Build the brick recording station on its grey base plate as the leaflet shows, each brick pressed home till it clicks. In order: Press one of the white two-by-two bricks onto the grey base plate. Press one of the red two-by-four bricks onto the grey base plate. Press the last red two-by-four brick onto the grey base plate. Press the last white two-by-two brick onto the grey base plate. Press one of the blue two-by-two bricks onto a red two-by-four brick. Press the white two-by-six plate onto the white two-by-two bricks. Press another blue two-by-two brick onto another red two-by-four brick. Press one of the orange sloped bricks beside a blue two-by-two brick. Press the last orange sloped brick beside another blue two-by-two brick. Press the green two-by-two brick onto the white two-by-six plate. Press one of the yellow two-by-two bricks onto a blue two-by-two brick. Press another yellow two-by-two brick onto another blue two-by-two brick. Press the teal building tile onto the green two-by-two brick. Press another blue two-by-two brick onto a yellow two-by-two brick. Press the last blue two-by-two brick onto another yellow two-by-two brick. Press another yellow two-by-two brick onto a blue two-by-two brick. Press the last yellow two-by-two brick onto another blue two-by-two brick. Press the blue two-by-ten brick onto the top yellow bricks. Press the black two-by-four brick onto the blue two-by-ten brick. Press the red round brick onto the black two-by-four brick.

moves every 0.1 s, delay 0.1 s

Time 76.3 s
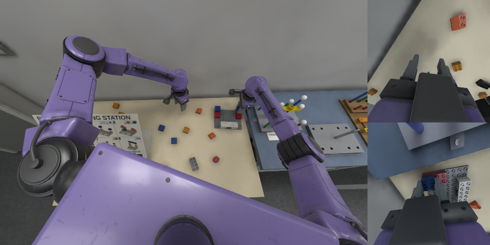C564 R583681356500600500493500400030e587605275 L496672358500600500558500418050e432569332 E520564

R500512499
hold
hold
hold
R500505499
R500500499500500500514
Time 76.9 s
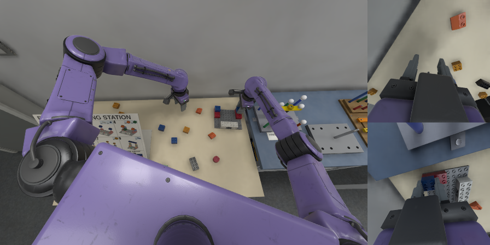C564 R583681357500600500493500400030e586605276 L496672358500600501558500418050e433569332 E520564

R500499499
hold
hold
hold
hold
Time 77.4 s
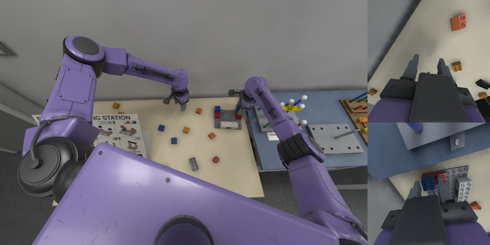C564 R583681356500600500493500400044e587605275 L496672358500600500558500418050e432569332 E520564

hold
hold
hold
R500492499 L504501500500505500500
R500484496500497500500e510502494 L510502500500510500500
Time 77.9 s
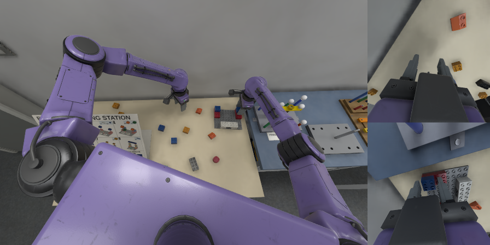C564 R583681356500600500493500400044e587605275 L496672358500600500558500418050e432569331 E520564

R499477487500488500500e523506484 L519504501500519500500
R497476475500478500506 L526505501500527500500
R496479464500469500500 L532507501500534500500
R495483456499463500500e539509464 L537507501500539500500e529517500
R494489452499459500500e535508463 L539508501500541500500e532520500
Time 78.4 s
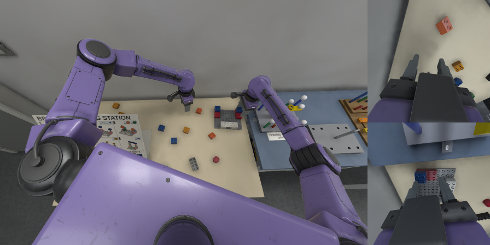C564 R582673348500600501517501401050e597607268 L505674358500600500529500404050e439572332 E520564

R493493451499458500500e531507463 L540508501500541500500e532520498
R493495452499457500500e528504464 L538507501500540500500e532519497
R493497451499457500500e525503465 L535507501500537500500
R494497451498457500500e523501465 L528506501501530499500
R494498451498457500500e521499466 L521504501501522499500
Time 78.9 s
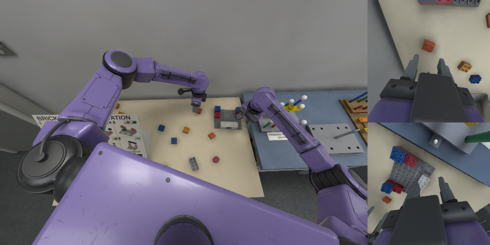C564 R579670329501600501568501427050e610609252 L520677359499600499474499403050e452580331 E520564

R494498452499458500500e519498466 L512502500501513499500
R493499453499458500500e518496467 L506501500
R493500454499458500500e516496468
R493502456499458500500e514495470
R494504461499460500500e511496473 L500500500500500500500
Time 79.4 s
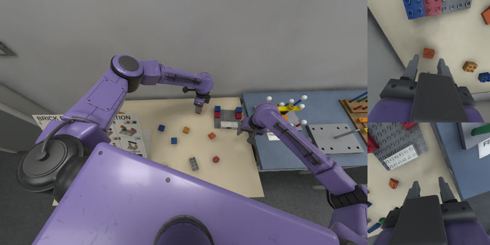C564 R577669311501600501597500477050e618609239 L524678359500600500460500408050e456582330 E520564

R496506467499463500500e508496477
R497508476499470500500e505498484
R498509484499478500500e502500489
R499507492499487500500
hold
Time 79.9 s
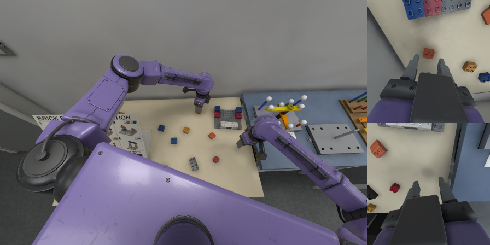C564 R576672300500600500598500521050e621608230 L524678359500600500460500408050e456583330 E520564

hold
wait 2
L500504500
L500510500
L500518500
L500522500
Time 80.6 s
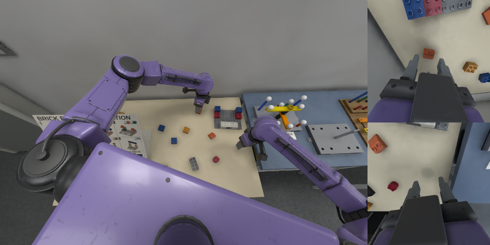C564 R575673299500600500597500524050e621608229 L524680359500600500460500408050e457583330 E520564

L500522500
L500519500
hold
hold
L500502500
